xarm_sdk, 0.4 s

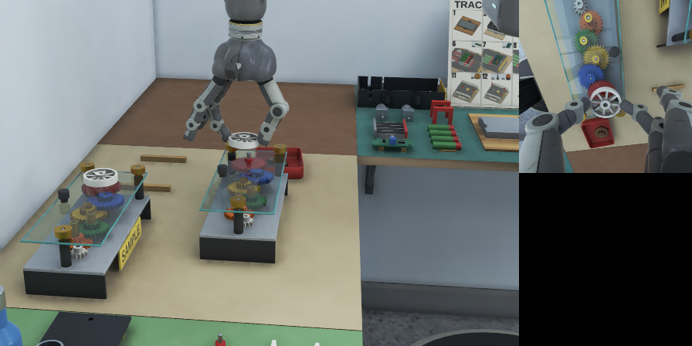R 592 128 146, 1 0 -100, 99 -17 1, 50, tips 0 -38 176, 30 95 177, 0 35 178, -30 101 174. Base. Camera 400 1452 603, 11 -92 -37, -99 -13 1
arm.set_servo_cartesian([592.2, 128.4, 146.3, 179.3, 0.0, 80.4])
arm.set_gripper_position(279)
arm.move_thumb(0.0, -37.9, 175.8)
arm.move_index(30.3, 95.1, 176.5)
arm.move_middle(0.0, 35.4, 177.5)
arm.move_ring(-30.3, 101.5, 174.3)
base.move(0.0, 0.0, 0.0)

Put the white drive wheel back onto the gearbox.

arm.set_servo_cartesian([585.2, 128.8, 131.5, 179.9, 0.2, 90.6])
arm.set_gripper_position(197)
arm.move_thumb(0.0, -21.2, 171.7)
arm.move_index(30.3, 95.4, 176.4)
arm.move_middle(0.0, 12.4, 171.1)
arm.move_ring(-30.3, 107.0, 170.7)
